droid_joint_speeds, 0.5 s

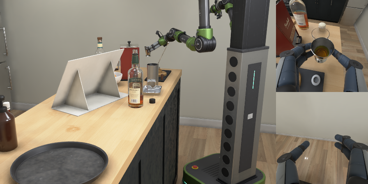R joints 23 3 134 31 -77 90, 570 -394 1286, 70 -47 -54, -57 -82 -1, 67, tips 0 -43 145, 12 42 146, -12 42 146. L joints -9 -16 116 -20 -36 132, 534 274 1089, 56 64 -52, 74 -67 -2, 44, tips 0 31 145, 12 -31 146, -12 -28 146. Torso joints 814. Base. Camera -1418 1664 1491, 80 -53 -29, -55 -83 -1

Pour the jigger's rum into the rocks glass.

[0.00, 0.00, 0.01, 0.00, 0.00, 0.00, 0.46, 0.000, 0.000, 0.000, 0.000, 0.000, 0.000, 0.000, 0.000, 0.000, 0.01, 0.25, -0.21, -0.42, -0.19, 0.45, 0.77, 0.000, 0.000, 0.000, 0.000, 0.000, 0.000, 0.000, 0.000, 0.000, 0.000, 0.000, 0.000, 0.000]
